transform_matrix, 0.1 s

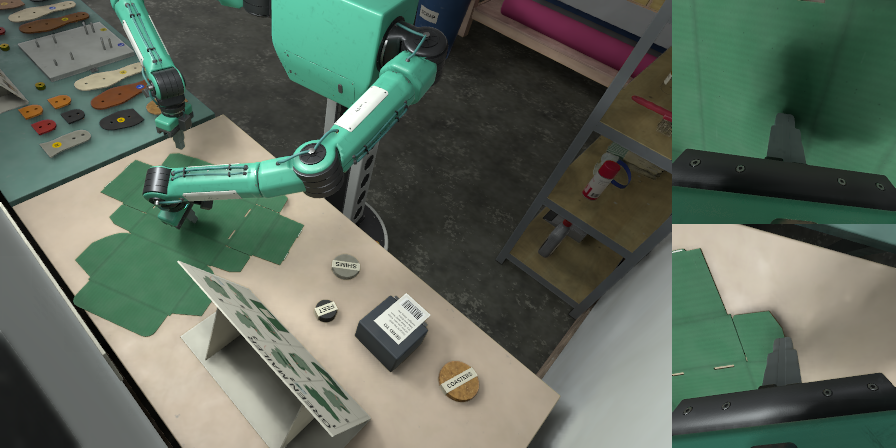R 398 -307 56, 0 0 -100, -98 -20 0, 0. L 562 -102 16, -35 -6 -93, 91 19 -36, 0. Base. Camera 1066 580 987, -58 -29 -76, -55 83 11
right matrix: 0.200 -0.980 -0.002 0.398 -0.980 -0.200 -0.002 -0.307 0.001 0.002 -1.000 0.056; gripper: 0.000
left matrix: -0.198 0.914 -0.355 0.562 0.980 0.188 -0.064 -0.102 0.008 -0.361 -0.933 0.016; gripper: 0.000
base: 0.000 0.000 0.000

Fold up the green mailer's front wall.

right matrix: 0.199 -0.978 0.068 0.392 -0.980 -0.199 0.012 -0.280 0.002 -0.069 -0.998 0.052; gripper: 0.040
left matrix: -0.196 0.911 -0.362 0.559 0.980 0.186 -0.064 -0.103 0.009 -0.368 -0.930 0.009
